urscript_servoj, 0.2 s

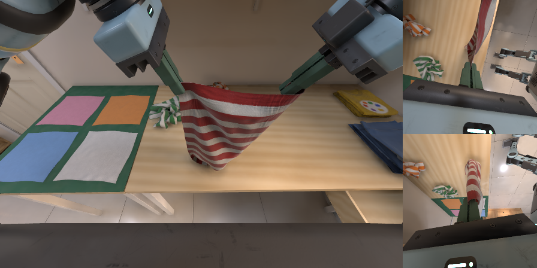R joints 147 56 -87 118 121 -79 154, 414 -165 1161, 16 42 -89, -98 -3 -18, 2. L joints 124 26 -57 112 101 -100 -2, 414 44 1166, 16 -34 -93, -99 0 -17, 2. Torso joints 407. Base. Head 0 52. Camera 189 0 1305, 62 0 -78, 0 -100 0
servoj([2.5696, 0.9756, -1.5135, 2.0659, 2.1051, -1.3868, 2.6792]) # right
rq_move(251) # right
servoj([2.1609, 0.4567, -0.9909, 1.9480, 1.7701, -1.7530, -0.0365]) # left
rq_move(251) # left
set_torso([0.407])
set_base([0.000, 0.000, 0.0000])
set_head([-0.0004, 0.8992])

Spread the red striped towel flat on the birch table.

servoj([2.5453, 0.9596, -1.5254, 2.0959, 2.0711, -1.3463, 2.7100]) # right
rq_move(255) # right
servoj([2.1663, 0.4561, -0.9719, 1.9362, 1.7748, -1.7453, -0.0492]) # left
rq_move(249) # left
